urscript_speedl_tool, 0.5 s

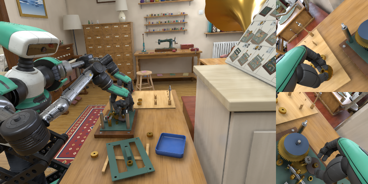R -91 348 762, 0 100 0, 96 0 27, 25, tips 15 26 124, 24 67 125, 6 67 125, -10 40 66, -21 39 60. L -92 360 990, -1 100 -1, -99 -1 17, 5, tips 15 -36 124, 24 -55 125, 6 -57 125, -10 -43 56, -22 -42 51. Base. Camera 435, -2 33 94, 100 6 0

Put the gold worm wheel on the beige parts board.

speedl(in_tool([0.000, 0.001, 0.023, 0.00, 0.01, 0.00]), a=5) # right
rq_move(187) # right
set_thumb([0.000, 0.000, 0.000]) # right
set_index([0.000, 0.000, 0.000]) # right
set_middle([0.000, 0.000, 0.000]) # right
set_ring([0.000, 0.000, 0.000]) # right
set_little([0.000, 0.000, 0.000]) # right
speedl(in_tool([0.000, 0.001, 0.006, 0.03, 0.01, 0.00]), a=5) # left
rq_move(255) # left
set_thumb([0.000, 0.000, 0.000]) # left
set_index([0.000, 0.000, 0.000]) # left
set_middle([0.000, 0.000, 0.000]) # left
set_ring([0.000, 0.000, 0.000]) # left
set_little([0.000, 0.000, 0.000]) # left
set_base([0.000, 0.000, 0.000])
